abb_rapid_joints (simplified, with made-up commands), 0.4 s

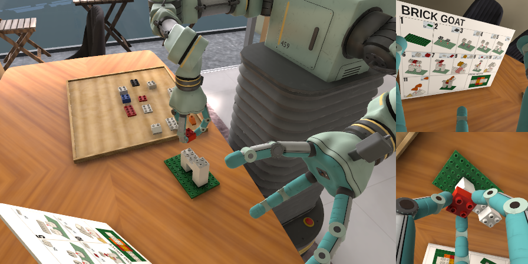R joints 88 9 -89 93 -127 110 123, 465 30 869, -2 1 -100, -25 97 1, 30, tips 0 -22 145, 21 11 146, -21 12 146. L joints -37 98 38 130 -162 54 24, 539 399 1049, 92 -2 -39, 31 -57 76, 142, tips 0 82 147, 71 -41 147, -71 -41 147. Torso joints 290. Base. Camera 718 524 1345, -38 -66 -65, -88 47 4
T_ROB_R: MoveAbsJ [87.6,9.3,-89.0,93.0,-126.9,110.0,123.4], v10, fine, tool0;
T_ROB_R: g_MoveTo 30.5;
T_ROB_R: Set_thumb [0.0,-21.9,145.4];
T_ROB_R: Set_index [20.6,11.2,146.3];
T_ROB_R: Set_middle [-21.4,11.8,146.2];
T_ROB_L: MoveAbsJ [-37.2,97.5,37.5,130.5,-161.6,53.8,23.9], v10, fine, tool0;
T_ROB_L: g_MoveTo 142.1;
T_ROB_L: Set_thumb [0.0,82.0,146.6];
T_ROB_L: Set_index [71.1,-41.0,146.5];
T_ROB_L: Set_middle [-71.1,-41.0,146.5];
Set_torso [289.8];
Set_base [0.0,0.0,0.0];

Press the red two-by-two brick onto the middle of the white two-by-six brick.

T_ROB_R: MoveAbsJ [85.9,1.7,-88.4,84.4,-129.1,109.7,131.0], v150, fine, tool0;
T_ROB_R: g_MoveTo 15.6;
T_ROB_R: Set_thumb [0.0,-10.1,140.3];
T_ROB_R: Set_index [1.8,2.9,137.3];
T_ROB_R: Set_middle [-2.4,3.8,138.2];
T_ROB_L: MoveAbsJ [-37.2,97.7,37.6,130.5,-161.8,53.9,24.0], v10, fine, tool0;
Set_base [0.0,0.2,0.0];
